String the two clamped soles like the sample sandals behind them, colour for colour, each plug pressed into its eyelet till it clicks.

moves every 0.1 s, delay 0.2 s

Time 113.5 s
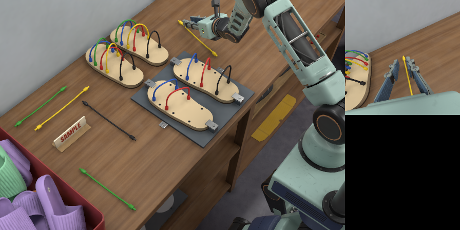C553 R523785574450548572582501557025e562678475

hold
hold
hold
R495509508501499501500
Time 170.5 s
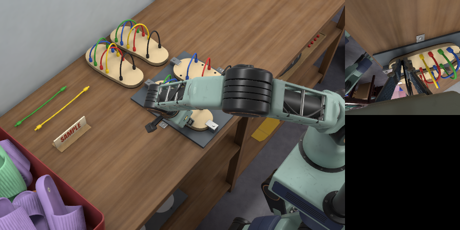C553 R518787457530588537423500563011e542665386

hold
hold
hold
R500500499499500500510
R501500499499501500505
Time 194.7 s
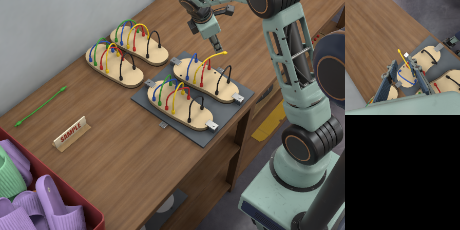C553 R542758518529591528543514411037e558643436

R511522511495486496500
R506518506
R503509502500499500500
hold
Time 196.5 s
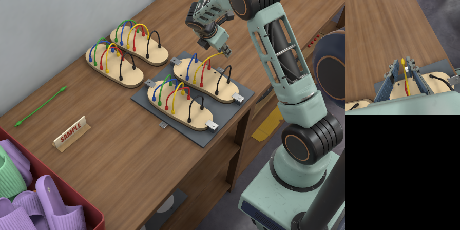C553 R551778528536586535570500428026e551654447

hold
hold
hold
hold
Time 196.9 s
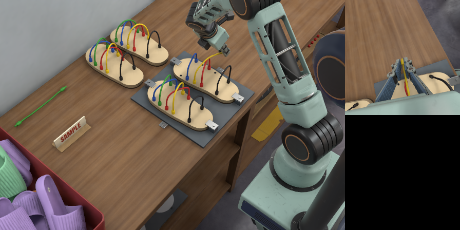C553 R551778528536586536570500429011e551654447

hold
R496496492498500503500
R492493485494500506500
R494496486485500513500e533490509
R498502491477499519500e550497524
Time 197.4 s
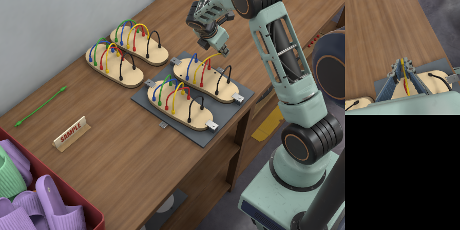C553 R549777525533588534570501429011e552653447

R500505493471498526500e559508534
R499505492468498530500e562522542
R496505493468498532500e561535546
R496506493471498531500
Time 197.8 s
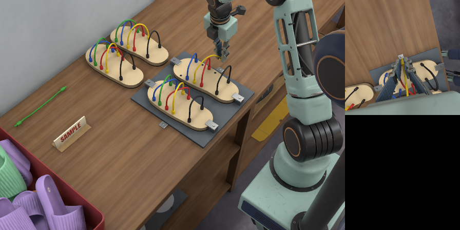C553 R548777521505600502572497431011e569652455

R495507491480499522500
R495508490490499511500
R495506493497500503500
hold
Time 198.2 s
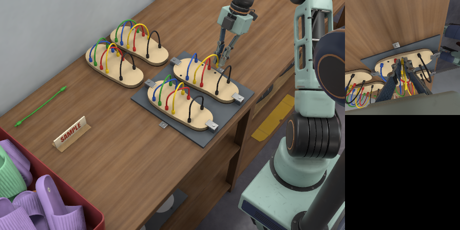C553 R547779518470590467574500433011e590667471

hold
hold
hold
R500502500
R500503499
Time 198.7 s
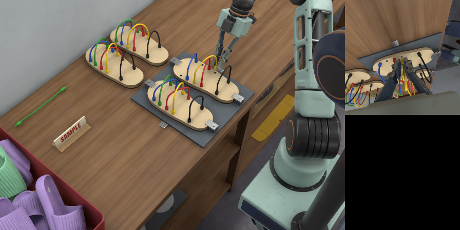C553 R546780517469589466574500433011e591668472

R499503499499499501500
R499503499
R500504500500500500500
R500505500
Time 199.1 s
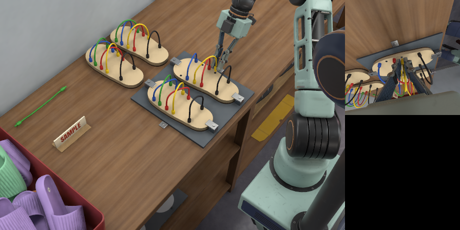C553 R546781517469589465575500433011e591669473

R500505500
R500505500
R500505500
R500506500
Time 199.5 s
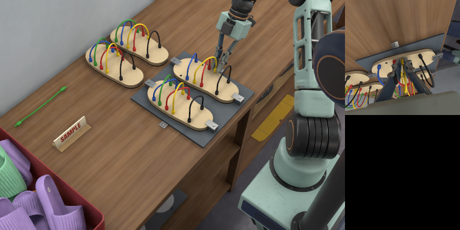C553 R546783517469589466574500433011e591670473

R500506499
R500507499
R501508499
R501509498
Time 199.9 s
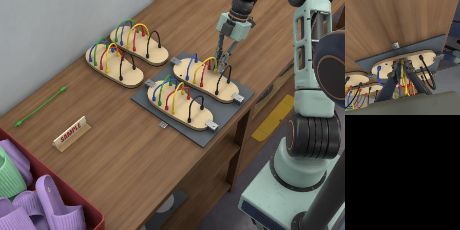C553 R546784517469589466574500433011e591671474

R501509498
R501510498
R501512498
R501514497
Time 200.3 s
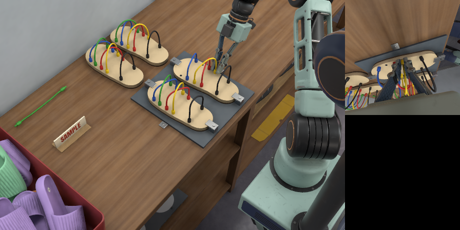C553 R546785517468588466574501433011e592672474

R500501501500500500500
R500501500500500499500
hold
hold
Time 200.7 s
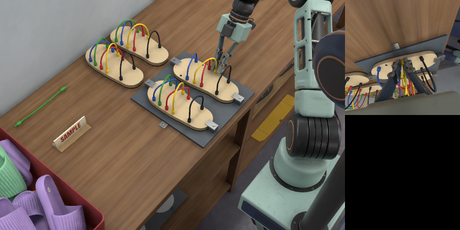C553 R546785517468588465574501433011e592672474

hold
hold
R500501499500500499510
R500501499500500499505
hold
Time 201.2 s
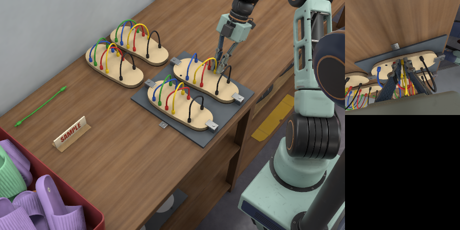C553 R546785517468588466574501433011e592672474

hold
hold
hold
R505487505
R509472511500501500504
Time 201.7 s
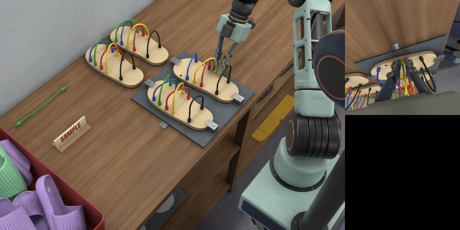C553 R546785516469589466574500433016e591672474

R510456511499504499500
R504448507497509498500
R485452499495515497500
R464465491493521496500
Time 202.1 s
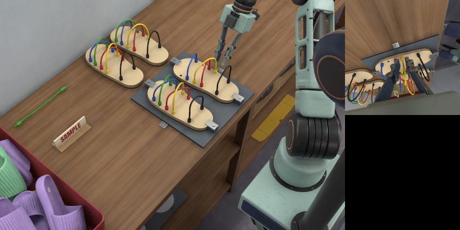C553 R549775520469589466573499431020e593668471

R448482487490528495500
R443493485488534494500
R443500485486538493500
R444503485484541493500
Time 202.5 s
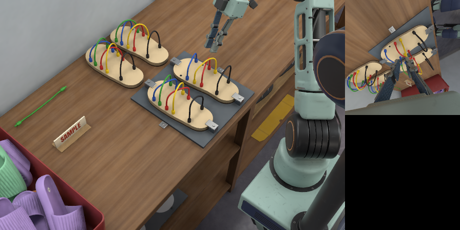C553 R536759517464587467548488413020e587660465

R446505486482541494500
R446506486481541494500
R446507486480541494500
R445507485478541495500
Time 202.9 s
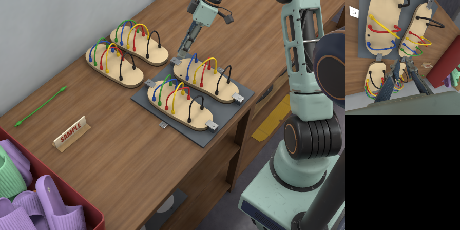C553 R511760510454584470491463408020e576657462

R447508486478540495500
R446509486477539496500
R445509485475538496500
R446509486474538497500
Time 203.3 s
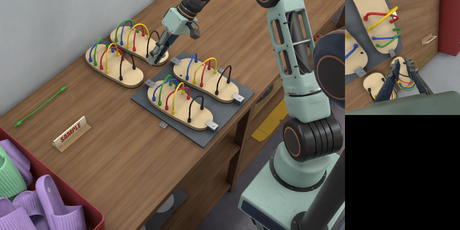C553 R488763504444579474441441446020e565659460

R446509486473537497500
R445509485472537497500
R445509486471536498500
R445509486470535499500
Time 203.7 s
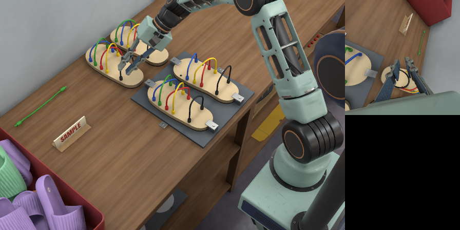C553 R465767498435573477424436510020e554663459

R445510486470533499500
R444510485470532499500
R443510485472528500500
R443511485476523500500
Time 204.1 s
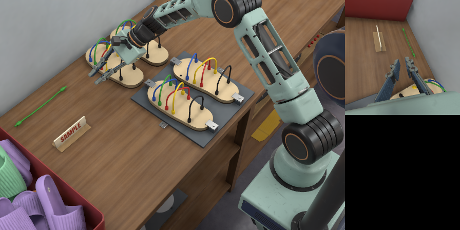C553 R441771491427566481443458571020e542671457

R442513485481518500500
R444514486486514501500
R451516488491509501500
R462518491496505501500
